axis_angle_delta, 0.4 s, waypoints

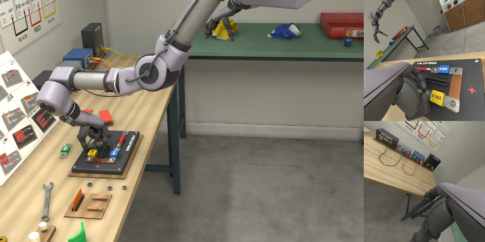R 407 -474 183, 0 0 -100, 100 0 0, 96, tips 15 -12 123, 26 105 124, 5 106 125, -16 106 122, -40 102 103. L 450 320 33, 1 1 -100, 34 94 1, 2, tips 15 -34 108, 22 -57 109, 5 -45 63, -12 -43 57, -28 -40 52. Base. Camera -372 1160 704, 46 -76 -46, -86 -50 -3

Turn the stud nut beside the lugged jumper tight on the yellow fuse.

right position: 0.0 0.0 0.0; rotation: 0.95 0.31 -0.08 0.1
left position: -0.1 -0.2 0.0; rotation: -0.01 0.02 -1.00 38.6; gripper: 0.0; thumb: 0.2 -1.2 -0.5; index: -0.1 1.2 -0.7; middle: 0.0 0.0 0.0; ring: 0.0 0.0 0.0; little: 0.0 0.0 0.0
base: 0.0 0.0 0.0
